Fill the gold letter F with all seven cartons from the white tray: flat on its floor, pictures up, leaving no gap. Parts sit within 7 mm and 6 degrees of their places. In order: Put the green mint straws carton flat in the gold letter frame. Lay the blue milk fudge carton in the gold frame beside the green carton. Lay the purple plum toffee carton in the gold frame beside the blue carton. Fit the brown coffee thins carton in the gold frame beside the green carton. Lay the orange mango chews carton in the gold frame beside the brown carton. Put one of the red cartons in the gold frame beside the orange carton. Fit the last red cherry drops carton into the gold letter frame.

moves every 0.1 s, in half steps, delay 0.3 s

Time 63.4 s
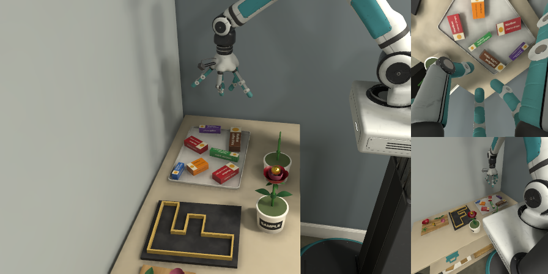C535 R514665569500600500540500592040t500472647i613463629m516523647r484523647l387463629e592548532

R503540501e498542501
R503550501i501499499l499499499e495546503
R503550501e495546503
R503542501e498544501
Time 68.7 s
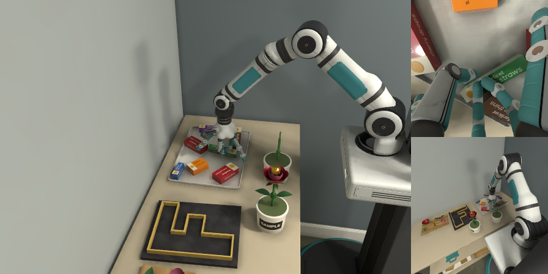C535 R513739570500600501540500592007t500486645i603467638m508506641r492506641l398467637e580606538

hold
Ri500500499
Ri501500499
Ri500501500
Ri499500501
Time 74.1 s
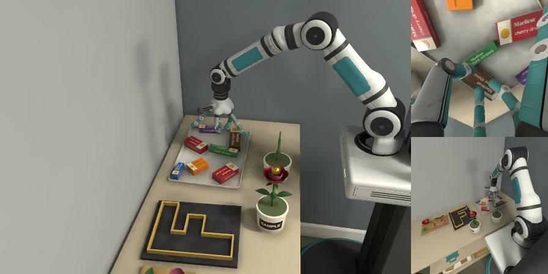C535 R510716579500600500538500593034t500475646i613463629m515520647r485520647l387464629e588599538

R503554501
R503572501
R500572500501500502500
R502564499
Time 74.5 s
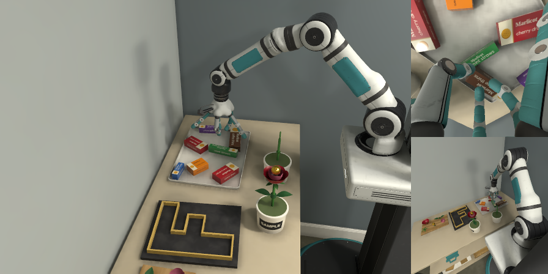C535 R511720579500600500538500593034t500475646i613463629m515520647r485520647l387464629e587600539

R502552499
R503540501
R503528501
R502514499
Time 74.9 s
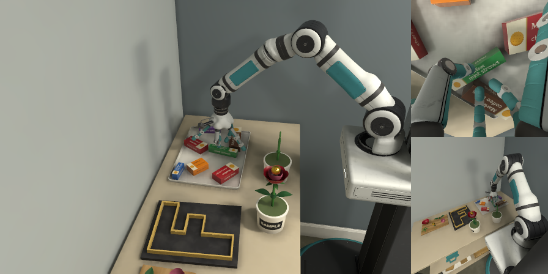C535 R511735579500600500538500593034t500475646i613463629m515520647r485520647l387464629e581607541

R502504499
hold
Rt500501500m499498500r501498500
Rt500505500m497496500r503495500
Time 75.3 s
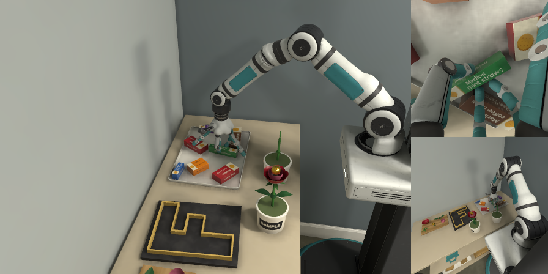C535 R510740579500600500538500593034t500475646i613463629m515520647r485520647l387464629e579610543

Rm497496500
Rt500505500m497496500r504495500
Rt500501500r502498500
Rt500503498i499501501m498497498r502497498l502500502
R502496499t500504497i496502503r502496497l505501504
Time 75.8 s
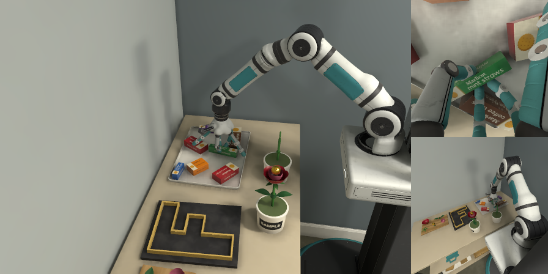C535 R511740579500600500538500593026t500479647i613463629m512517647r488517648l387464629e579610543

R502480499t500506498i495502504m497496498r503495498l506502505
R501462502i494502505r502496498l506502505
R501450502i494502504l506502505
R503450501i494502504l505502504
R502466499i494502504m499496498l506502504
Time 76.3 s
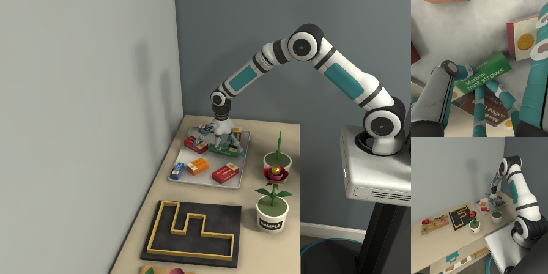C535 R511739579500600500538500593024t500479646i609465632m512516646r489516647l391465633e580610542

hold
hold
hold
R501478497504498507500
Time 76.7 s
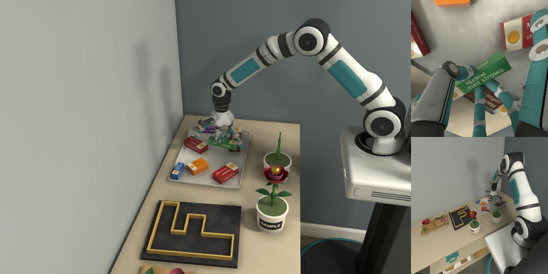C535 R511729579499600500538500593024t500479647i602467637m511516647r489516647l398467637e583605541

R499454491509498516500
R496438472512498525500
R490436455513496531500i499500501r501495498l501500501
R485442435513496534500
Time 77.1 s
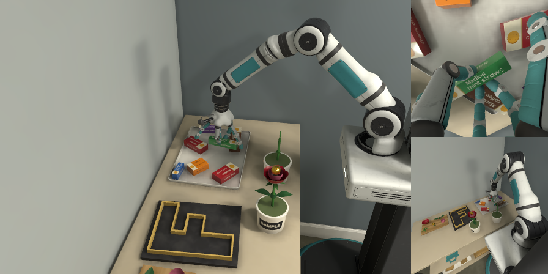C535 R510729579499600500537500593024t500479647i600468639m512516647r489516647l400467639e584604540

R485452421511494535500
R482462409507494533500
R483468402505494529500
R484474396501492522500
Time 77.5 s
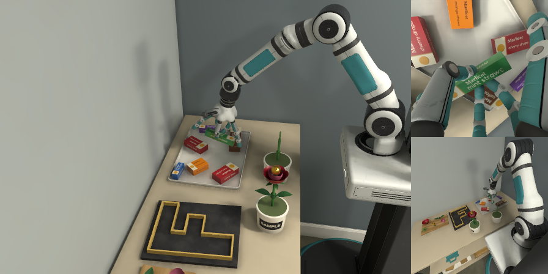C535 R507715570476596510535499594024t500479647i600468639m512516647r489515647l400467639e595591530

R485478393496490516500
R485482393493490508500
R485484393493492504500
R487488392492490502500
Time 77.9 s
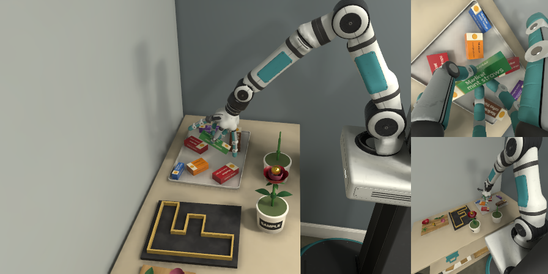C535 R503708548455589513530501595024t500479647i599468640m511516647r489515647l401468640e603584520

R488490391489490502500
R491492392491490501500t500506497m500496499r501496499
R491492392491490501500
R493494391491490496500
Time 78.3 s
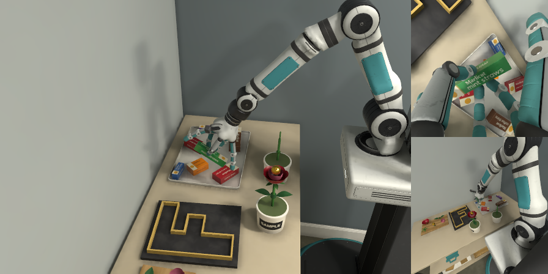C535 R499705525451587506524507597024t500479647i599468640m511516647r489515647l401468640e605582513

R493496391492492491500
R493500391494492482500
R494500393497492474500
R497502398498492469500
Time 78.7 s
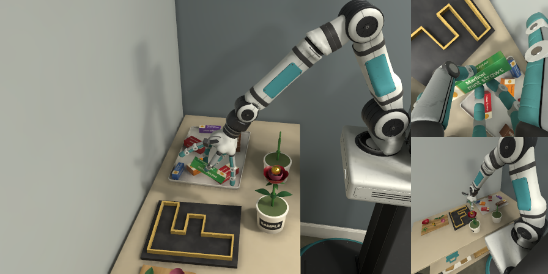C535 R497704504451587498518512598024t500479647i599468640m512516647r489516648l401468640e605583507

R500504403501494465500
R501506409504494463500
R501508418507494464500
R504512435508496470500
